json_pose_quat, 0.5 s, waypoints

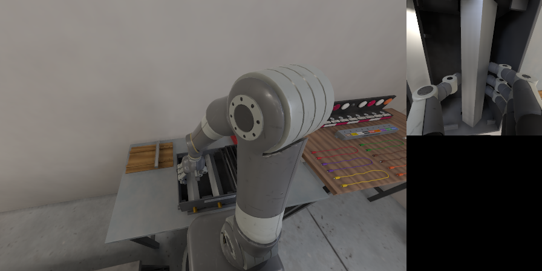R 387 143 95, 0 14 -99, 0 99 14, 50, tips 0 -37 175, 30 36 178, 0 36 178, -30 36 178. Base. Camera 19 143 788, 68 -12 -72, -18 -98 0
{"arm": {"position": [0.387, 0.143, 0.095], "rotation": [0.001, -0.001, 0.997, 0.072], "gripper": 0.050, "thumb": [0.000, -0.037, 0.175], "index": [0.030, 0.036, 0.178], "middle": [0.000, 0.036, 0.178], "ring": [-0.030, 0.036, 0.178]}, "base": [0.000, 0.000, 0.000]}

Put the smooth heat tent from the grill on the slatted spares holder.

{"arm": {"position": [0.402, 0.162, 0.166], "rotation": [0.001, 0.000, 0.997, 0.072], "gripper": 0.035, "thumb": [0.000, -0.009, 0.166], "index": [0.030, 0.020, 0.174], "middle": [0.000, 0.019, 0.175], "ring": [-0.030, 0.019, 0.174]}}
